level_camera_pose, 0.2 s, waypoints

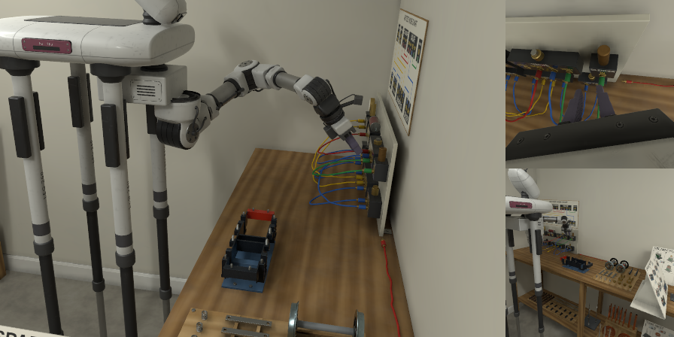R 330 463 1356, 61 78 11, 17 1 -99, 25. Base. Camera 717, 1 37 93, 100 -4 0
R583616589561578511517501401025 B500500500

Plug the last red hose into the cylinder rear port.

R580617576561577518528500404025 B499500500
